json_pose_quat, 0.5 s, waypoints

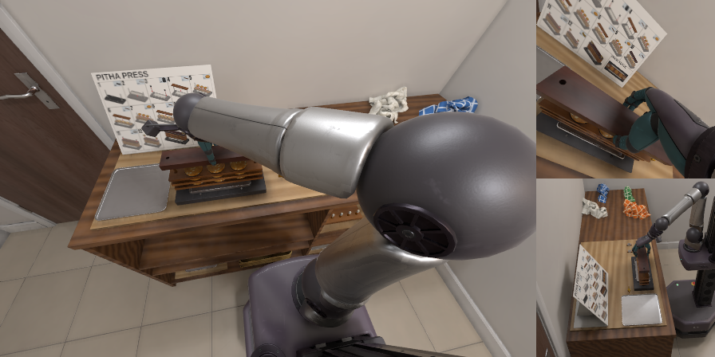R 453 233 180, 0 1 -100, 100 -1 0, 54, tips 14 13 124, 24 81 125, 6 82 125, -10 43 56, -22 42 51. Base. Camera 15 142 599, 60 -11 -79, -17 -98 0
{"arm": {"position": [0.453, 0.233, 0.180], "rotation": [0.001, -0.710, -0.705, -0.003], "gripper": 0.054, "thumb": [0.014, 0.013, 0.124], "index": [0.024, 0.081, 0.125], "middle": [0.006, 0.082, 0.125], "ring": [-0.010, 0.043, 0.056], "little": [-0.022, 0.042, 0.051]}, "base": [0.000, 0.000, 0.000]}

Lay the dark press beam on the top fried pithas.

{"arm": {"position": [0.452, 0.232, 0.171], "rotation": [-0.015, -0.710, -0.704, -0.020], "gripper": 0.039, "thumb": [0.017, 0.045, 0.117], "index": [0.023, 0.064, 0.124], "middle": [0.006, 0.064, 0.121], "ring": [-0.010, 0.043, 0.055], "little": [-0.021, 0.041, 0.051]}}
